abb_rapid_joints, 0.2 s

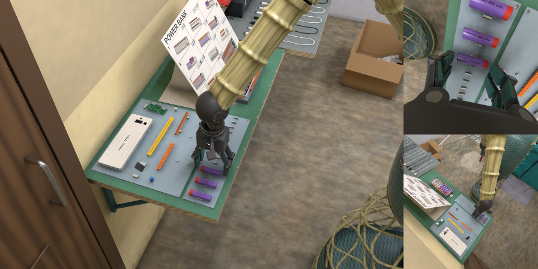R joints 142 -3 19 105 -15 -39 -45, 707 -30 29, 0 0 -100, 96 -27 0, 76. Torso joints 519. Camera 650 665 926, 8 -67 -74, -100 -9 -3
MoveAbsJ [142.4,-3.5,19.1,105.1,-14.7,-38.9,-45.2], vmax, fine, tool0;
g_MoveTo 75.9;
Set_torso [519.0];

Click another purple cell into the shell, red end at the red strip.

MoveAbsJ [142.2,-3.5,19.1,105.2,-14.7,-38.6,-45.2], vmax, fine, tool0;
